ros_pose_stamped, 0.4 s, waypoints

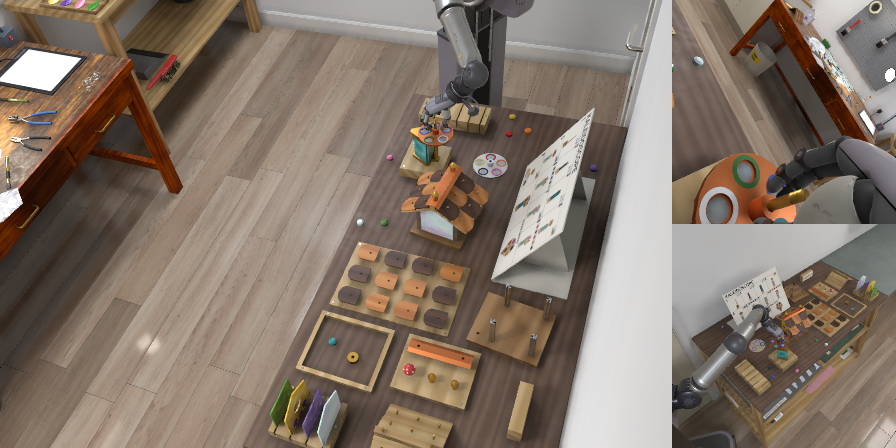R 342 -599 164, -3 -2 -100, -68 -73 4, 20, tips 12 24 104, 20 56 105, 6 56 105, -8 36 47. Base. Camera 1417 -1561 1527, -56 30 -77, 61 78 -13
pose: {position: {x: 0.3421, y: -0.5989, z: 0.1645}, orientation: {x: 0.930, y: -0.368, z: -0.012, w: 0.015}}
gripper: {position: 0.0197}
thumb: {thumb_x: 0.0118, thumb_y: 0.0238, thumb_z: 0.1039}
index: {index_x: 0.0196, index_y: 0.0560, index_z: 0.1047}
middle: {middle_x: 0.0056, middle_y: 0.0561, middle_z: 0.1053}
ring: {ring_x: -0.0084, ring_y: 0.0356, ring_z: 0.0475}
base: {forward: 0.0000, left: 0.0000, turn_left: 0.000}

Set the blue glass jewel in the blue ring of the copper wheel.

pose: {position: {x: 0.3417, y: -0.5987, z: 0.1869}, orientation: {x: 0.929, y: -0.369, z: -0.013, w: 0.016}}
gripper: {position: 0.0283}
thumb: {thumb_x: 0.0127, thumb_y: 0.0194, thumb_z: 0.1042}
index: {index_x: 0.0196, index_y: 0.0593, index_z: 0.1052}
middle: {middle_x: 0.0056, middle_y: 0.0604, middle_z: 0.1057}
ring: {ring_x: -0.0084, ring_y: 0.0340, ring_z: 0.0539}
base: {forward: -0.0002, left: -0.0001, turn_left: 0.000}
